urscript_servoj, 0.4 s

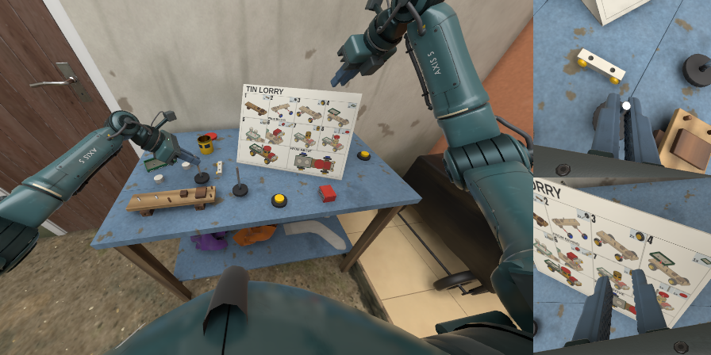R joints 77 40 -33 85 -122 98 14, 612 -297 326, 63 13 -77, 21 -98 0, 20. L joints 65 34 -54 68 -87 72 -49, 618 149 100, 21 -62 -75, -95 -32 0, 7. Torso joints 295. Base. Head -9 43. Camera 111 -13 468, 72 -11 -69, -16 -99 0
servoj([1.3521, 0.7018, -0.5832, 1.4899, -2.1262, 1.7083, 0.2367]) # right
rq_move(209) # right
servoj([1.1409, 0.5861, -0.9450, 1.1783, -1.5238, 1.2618, -0.8504]) # left
rq_move(240) # left
set_torso([0.295])
set_base([0.000, 0.000, 0.0000])
set_head([-0.1572, 0.7560])

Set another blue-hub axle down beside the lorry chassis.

servoj([1.1397, 0.5891, -0.9444, 1.1812, -1.5228, 1.2621, -0.8505]) # left
rq_move(210) # left
